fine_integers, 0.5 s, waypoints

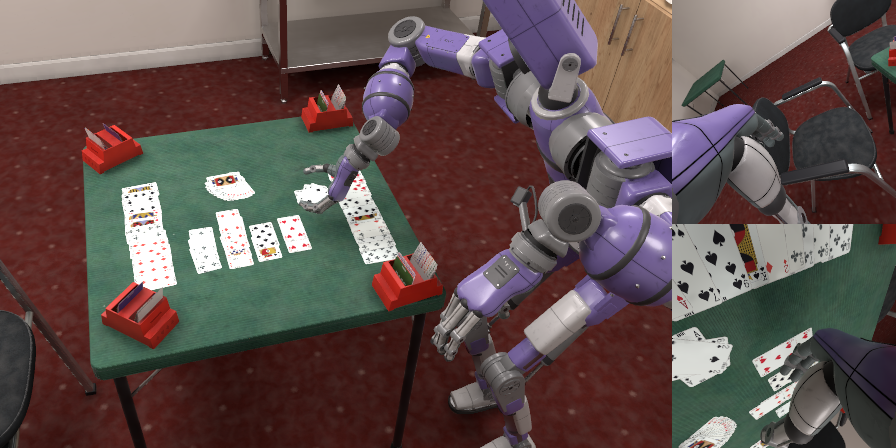R 503 -294 95, 74 -56 -37, 17 69 -71, 63, tips 15 8 125, 21 86 126, 4 86 125, -13 86 122. L 439 389 362, 0 0 -100, -98 -21 0, 96, tips 15 12 123, 21 -106 124, 4 -106 125, -13 -107 122. Camera 835 935 1131, -23 -70 -67, -96 28 3
50325,-29448,9475,-2288,20682,-9683,6319,1477,773,12451,2124,8588,12552,380,8596,12506,-1260,8597,12182,43914,38870,36194,24398,-19790,-25,9600,1509,1200,12309,2106,-10571,12422,400,-10625,12528,-1251,-10686,12156

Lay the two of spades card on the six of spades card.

51338,-27421,13847,-2283,20675,-9697,6375,1480,742,12449,2120,8614,12551,383,8615,12509,-1257,8647,12179,43928,38880,36191,24396,-19789,-20,9600,1509,1200,12308,2106,-10571,12422,400,-10625,12528,-1251,-10686,12156
